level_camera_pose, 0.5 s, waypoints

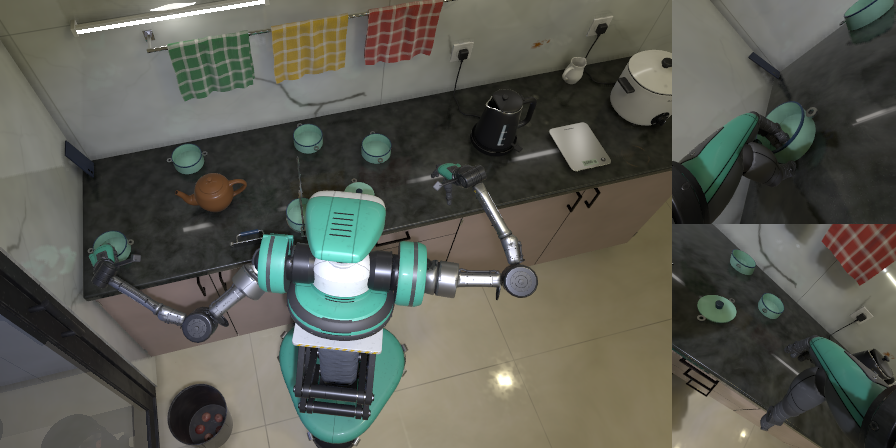R 345 1473 1035, -1 100 0, -32 -1 95, 96, tips 15 -12 123, 21 106 124, 4 106 125, -13 107 122, -28 104 102. L -775 1639 852, -11 97 20, 47 23 -85, 17, tips 15 -29 124, 24 -60 126, 6 -61 126, -10 -40 66, -21 -39 60. Base. Camera 2518, -1 85 52, 100 1 0
R586868509499600500468499595096t500500500i500500500m500500500r500500500l500500500 L306910463489597520547523415017t500500500i500500500m500500500r500500500l500500500 B500500500

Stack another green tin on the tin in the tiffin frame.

L306910463489597520547523415000t500492500i500510500m500511499r500499499
